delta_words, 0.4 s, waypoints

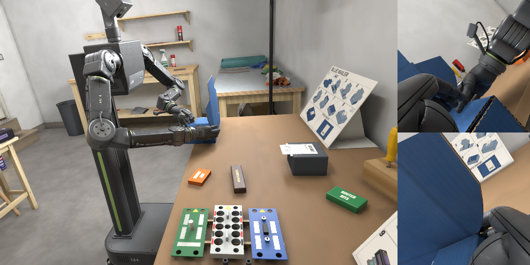R 0 422 1101, 22 20 95, 97 7 -24, 79, tips 13 -7 103, 18 81 106, 3 90 105, -10 90 102, -23 88 86. L -109 421 1151, 39 82 -42, -55 57 60, 75, tips 13 5 105, 18 -83 106, 3 -83 105, -10 -83 103, -24 -83 88. Base. Camera 1360, -4 38 93, 100 10 0

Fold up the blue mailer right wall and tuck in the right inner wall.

R down 2 tipaway 0 close 2t494502500i500501500m500499500r500500500l499500500 L left 3 down 23 near 19 tipaway 0 close 1t500500500r500500500l500500500 B500500500
